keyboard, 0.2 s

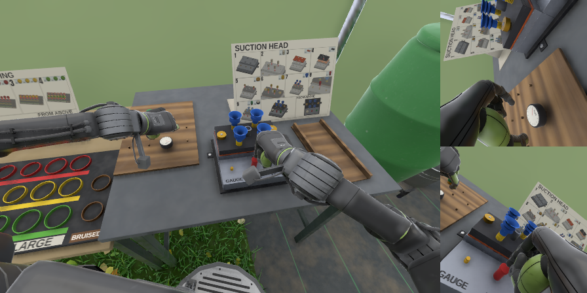R 108 408 321, -11 94 33, -14 -34 93, 0, tips 21 44 80, 17 48 125, 6 43 74, -10 40 66, -22 39 60. L -191 429 433, -31 82 48, -85 -1 -53, 36, tips 15 -12 124, 15 -82 125, 7 -44 74, -10 -40 66, -21 -39 59. Base. Head 10 49. Camera 511, 0 75 66, 100 0 0

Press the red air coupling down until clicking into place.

R> a2 f6 s1 L> x1
